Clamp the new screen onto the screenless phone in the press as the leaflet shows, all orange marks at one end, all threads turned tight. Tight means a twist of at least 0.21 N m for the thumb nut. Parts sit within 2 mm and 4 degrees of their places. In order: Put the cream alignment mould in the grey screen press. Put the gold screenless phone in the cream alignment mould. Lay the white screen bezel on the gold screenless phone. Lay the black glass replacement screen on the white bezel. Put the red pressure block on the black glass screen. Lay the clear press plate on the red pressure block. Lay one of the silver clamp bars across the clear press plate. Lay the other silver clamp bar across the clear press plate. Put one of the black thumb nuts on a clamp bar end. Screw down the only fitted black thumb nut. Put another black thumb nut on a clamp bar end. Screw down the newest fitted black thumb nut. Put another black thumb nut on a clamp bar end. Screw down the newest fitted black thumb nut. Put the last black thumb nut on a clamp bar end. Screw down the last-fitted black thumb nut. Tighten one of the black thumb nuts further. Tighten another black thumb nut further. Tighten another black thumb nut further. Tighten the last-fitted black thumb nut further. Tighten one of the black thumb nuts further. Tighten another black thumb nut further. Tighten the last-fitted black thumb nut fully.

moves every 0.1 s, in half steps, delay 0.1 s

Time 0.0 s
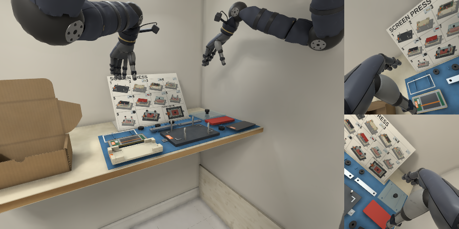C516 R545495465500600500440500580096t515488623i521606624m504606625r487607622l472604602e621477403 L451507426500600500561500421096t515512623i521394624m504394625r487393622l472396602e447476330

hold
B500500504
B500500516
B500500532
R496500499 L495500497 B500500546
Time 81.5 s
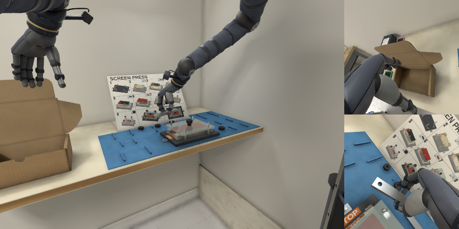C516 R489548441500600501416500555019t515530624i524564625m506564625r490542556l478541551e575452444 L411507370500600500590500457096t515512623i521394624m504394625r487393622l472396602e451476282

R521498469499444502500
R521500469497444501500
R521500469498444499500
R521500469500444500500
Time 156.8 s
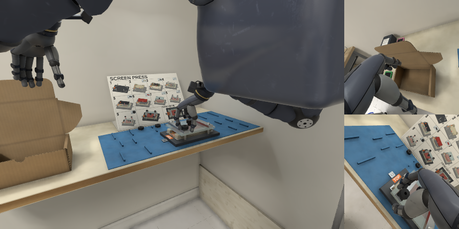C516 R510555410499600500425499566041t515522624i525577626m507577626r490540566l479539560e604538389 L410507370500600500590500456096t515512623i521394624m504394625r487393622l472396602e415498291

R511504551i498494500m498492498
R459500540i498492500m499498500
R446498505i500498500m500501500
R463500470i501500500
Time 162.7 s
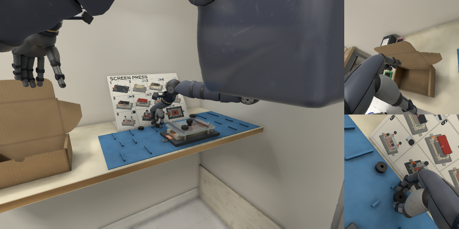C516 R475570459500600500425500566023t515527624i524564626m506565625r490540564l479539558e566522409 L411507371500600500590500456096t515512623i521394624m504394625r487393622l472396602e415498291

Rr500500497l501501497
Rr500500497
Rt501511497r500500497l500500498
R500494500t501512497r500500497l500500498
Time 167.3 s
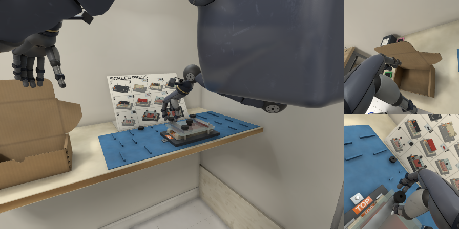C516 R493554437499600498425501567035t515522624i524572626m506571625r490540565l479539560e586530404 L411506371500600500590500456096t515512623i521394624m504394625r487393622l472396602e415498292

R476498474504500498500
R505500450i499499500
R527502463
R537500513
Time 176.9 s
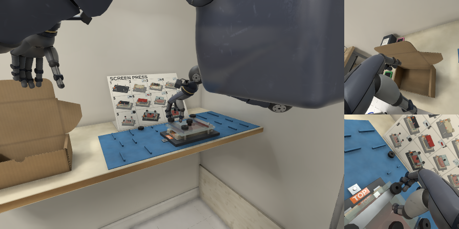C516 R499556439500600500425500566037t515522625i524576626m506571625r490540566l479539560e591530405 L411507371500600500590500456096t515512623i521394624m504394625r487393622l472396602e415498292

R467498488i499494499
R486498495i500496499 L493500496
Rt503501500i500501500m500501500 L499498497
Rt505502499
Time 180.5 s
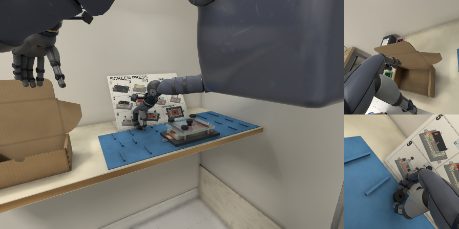C516 R455569452500600500425500567026t515525624i523567625m506565625r490540566l479539560e549509412 L411506371500600500590500456096t515512623i521394624m504394625r487393622l472396602e415498292

Rt500503500i500496500m500499500
Rt500498500i500496500
Rt500503500i500500499m500497499
Rt501508498i500499499m500495498r500500498l500500498
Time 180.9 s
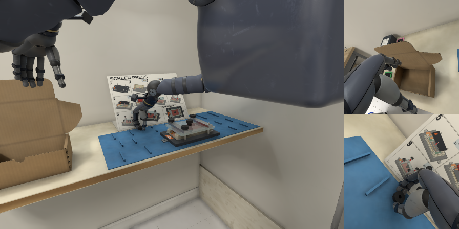C516 R455569452500600500425500567025t515524624i524564625m506564625r490540566l479539560e549509412 L411506371500600500590500456096t515512623i521394624m504394625r487393622l472396602e415498292

Rt501510498r500500497
Rt501508498i500498500l501500497
Ri499497500r500500497
Rm500495499r500500497l501501497
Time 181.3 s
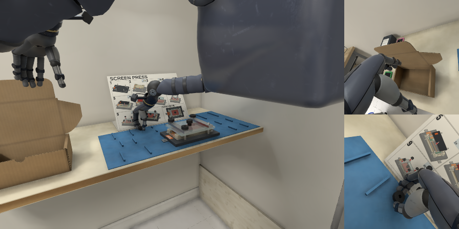C516 R455569452500600500425500566023t515527624i524565625m506563625r490540562l479539557e549509412 L411506371500600500590500456096t515512623i521394624m504394625r487393622l472396602e415498292

Rt500507499i499496499r500500497
Rt500508499r500500497l500500498
Rr500500497l500500498
Rt500509498l500500498e499506494
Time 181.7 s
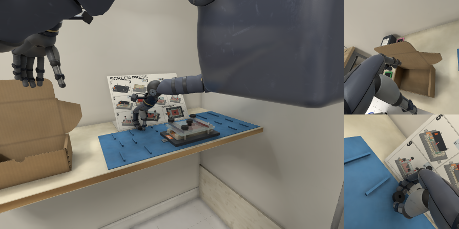C516 R455569452500600500425500566022t515526624i523564625m507563626r491540559l479540554e549509412 L411506371500600500590500456096t515512623i521394624m504394625r487393622l472396602e415498292

Rm499495498r499501498l500501498e497518483
Re494524477
Rt501509498l500501499e492524473
Ri500496499r500502499l500501499e490522472
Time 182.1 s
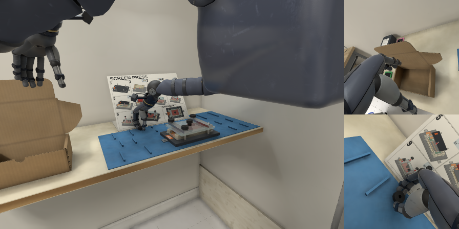C516 R455569452500600499425500566022t515526624i523565625m506563626r490541557l479541552e548513407 L411506371500600500590500456096t515512623i521394624m504394625r487393622l472396602e415498292

Re489520471
Re487518469
Re487516469
hold
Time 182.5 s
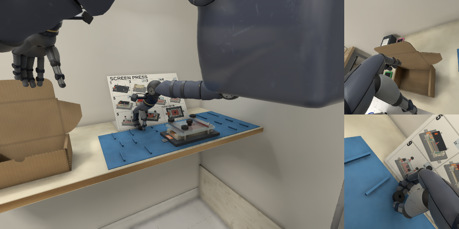C516 R455569452500600499425500567022t515527624i524564625m506562625r490542556l478541551e545517401 L411506371500600500590500456096t515512623i521394624m504394625r487393622l472396602e415498292

hold
hold
R503466499
R507432497e523490530
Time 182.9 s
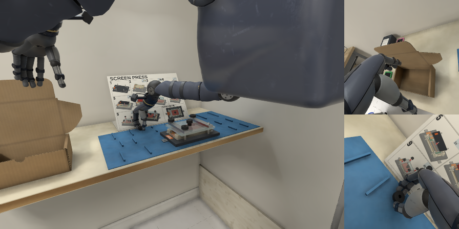C516 R455567452500600500425500567022t515527624i524564625m506562625r490542556l478541551e546517401 L411507371500600500590500456096t515512623i521394624m504394625r487393622l472396602e415498292

R522414493t500510498e546486550
R545416487m500495498e560494550
R569434477t500512497i499494499m500493498e574514533
R588458470
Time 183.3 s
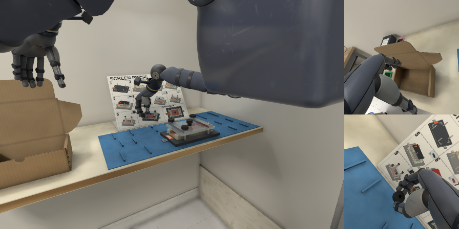C516 R464550449499600500425499567022t515527624i524564625m506562626r490542556l478541551e558517410 L411507371500600500590500456096t515512623i521394624m504394625r487393622l472396602e415498292

R600480466
R603494466
R603502466e590540481
R603502466e591534477
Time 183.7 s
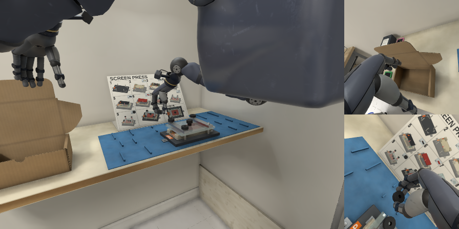C516 R486547442499600500425499567021t515527624i524564626m506562626r490542556l478541551e579526409 L411506371500600500590500456096t515512623i521394624m504394625r487393622l472396602e415498292

R603502466
R603500466
R605502467
R605502467
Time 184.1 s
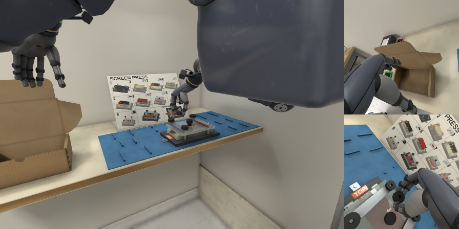C516 R509547434499600500425499567021t515527624i524564626m506562626r490542556l478541551e600530404 L411506371500600500590500456096t515512623i521394624m504394625r487393622l472396602e415498292

R600502466
R592500468
R568500478
R543500486
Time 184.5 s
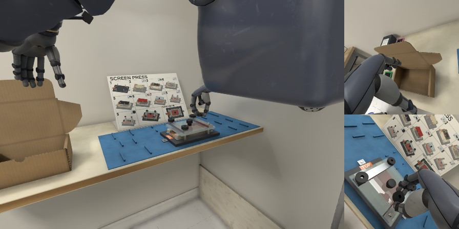C516 R528547428499600500425499567021t515527624i524564626m506562626r490542556l478541551e620527398 L411506371500600500590500456096t515512623i521394624m504394625r487393622l472396602e415498292

R530502491
R522502493
R513500495
hold
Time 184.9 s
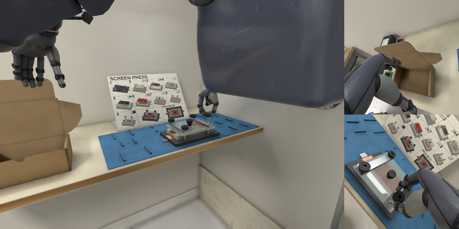C516 R533547427500600500425500567021t515527624i524564626m506562626r490542556l478541551e626525396 L411506371500600500590500456096t515512623i521394624m504394625r487393622l472396602e415498292

hold
hold
R502512501499500502500
R502526501
R503528499501500503500
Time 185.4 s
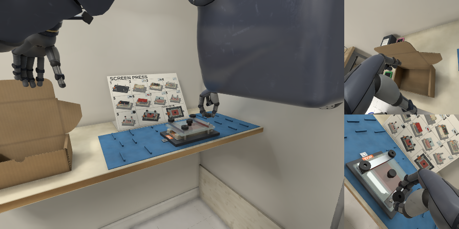C516 R533549427499600499425500567021t515527624i524564626m506562626r490542556l478541551e627526395 L411507371500600500590500456096t515512623i521394624m504394625r487393622l472396602e415498292

R501522498
R500514500
R500508500
R500506500
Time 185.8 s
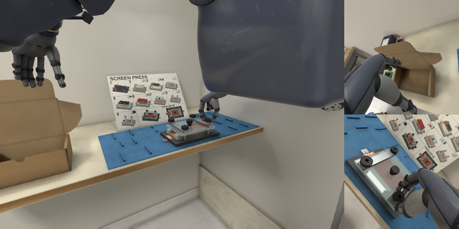C516 R533553427498600500425499566021t515527624i524564626m506562626r490542556l478541551e628526393 L411506371500600500590500456096t515512623i521394624m504394625r487393622l472396602e415498292

R500508500
hold
hold
hold
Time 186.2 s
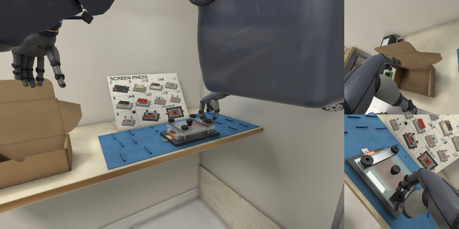C516 R533554426498600500425499567022t514526624i523564625m506562626r490542556l478541551e628526392 L411506371500600500590500456096t515512623i521394624m504394625r487393622l472396602e415498292

Rt500506499i499497499m500497499
Rt500501500i500501500m500500501
Rt500499500i500502500m500502500
Rt500498500i500503500m500503500
Rt500496500i500504500m500504499
Rt500494500i500506500m500509500r500499502l500499501
Rt500497500r500497503l501497503
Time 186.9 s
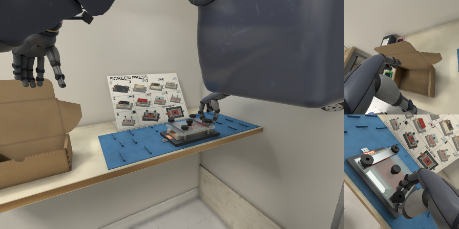C516 R533554427498600500425499567029t514523624i523568625m506566626r490542556l478541551e628526392 L411506371500600500590500456096t515512623i521394624m504394625r487393622l472396602e415498292

Rt501500500m500505500r500499506l500498505
Rr500499504l500499503
Rr500500503l500500502
Rr500500502l501500502
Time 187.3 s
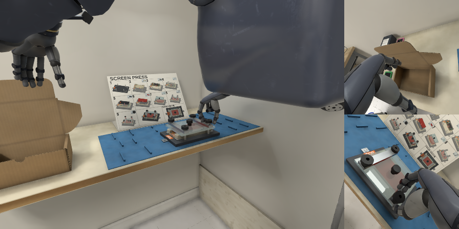C516 R533554427498600500425499567036t515521624i524572625m506572626r490540562l478539556e628526392 L411506371500600500590500456096t515512623i521394624m504394625r487393622l472396602e415498292

Rr500500502
Rr500500502
Rr500500502l500500502
Rr500500502
R489500498
R472500491499500497500l500500501
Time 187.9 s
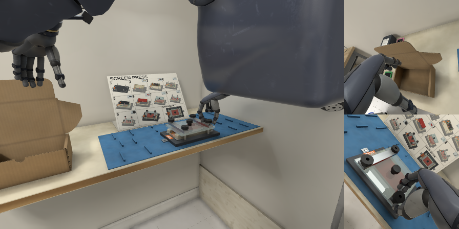C516 R532554426498600500425499567036t515521624i523572625m506572626r490540566l479539559e627527392 L411506371500600500590500456096t515512623i521394624m504394625r487393622l472396602e415498292

R476500474501500496500
R503498449
R526500462t500501500
R537500513
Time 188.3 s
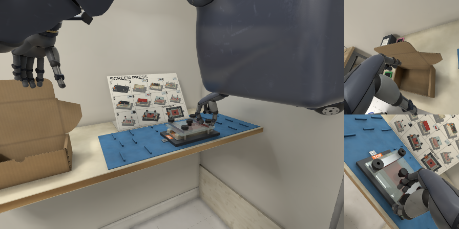C516 R532554419500600500425500567036t515521625i524572625m506573626r490540566l478539559e627529390 L410507371500600500590500456096t515512623i521394624m504394625r487393622l472396602e415498292

R542500548
R557504558m499494498
R535504552m499491498
R502496494501500503500 B500500500
